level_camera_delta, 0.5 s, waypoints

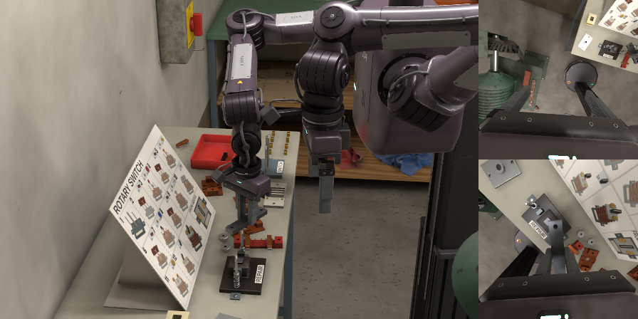R 0 933 1449, -1 100 0, -73 0 68, 24. L 124 622 1056, 0 100 0, -6 0 100, 110. Base. Camera 1068, -1 47 88, 100 2 0

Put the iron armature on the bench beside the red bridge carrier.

R527568571500594499492 L500500500 B500500500
